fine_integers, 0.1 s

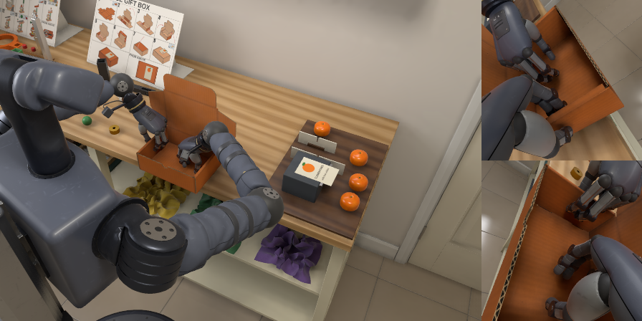R 498 136 817, 0 1 -100, 6 100 1, 33, tips 15 22 124, 23 69 125, 6 70 124, -10 41 61, -22 40 56. L 471 277 842, 0 4 -100, -24 97 4, 4, tips 15 -38 122, 23 -57 124, 6 -58 122, -10 -43 55, -22 -42 51. Base. Camera -170 -604 1815, 56 45 -70, 64 -77 2
49833,13624,81695,909,31358,107,3266,1517,2207,12357,2267,6897,12496,596,7049,12444,-1038,4129,6129,-2166,3957,5591,47060,27661,84238,-3819,31082,662,441,1475,-3804,12245,2293,-5715,12370,558,-5774,12232,-993,-4324,5489,-2200,-4205,5080,0,0,0

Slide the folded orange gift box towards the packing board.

49825,13489,80189,860,31427,40,2974,1535,2508,12370,2309,7001,12496,595,7057,12440,-1051,4138,6101,-2133,3957,5591,47138,27704,82486,-3862,31242,1302,0,1666,-5363,11701,2200,-5123,12184,568,-5187,12143,-1081,-4312,5572,-2146,-4158,5143,5,2,-3
